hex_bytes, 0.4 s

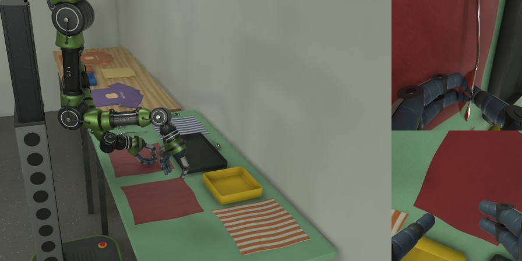R -56 861 1427, 0 100 0, -82 0 57, 53, tips 0 -35 145, 12 35 146, -12 35 146. L -181 986 1752, 61 75 23, 70 -66 27, 0, tips 0 14 144, 12 -1 146, -12 -4 145. Base. Camera 1014, 1 43 90, 100 -3 0

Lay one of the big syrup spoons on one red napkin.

8008008008008008009548008008008008008008008008008027D1845779803803FF6800800800800800800800800800800800800
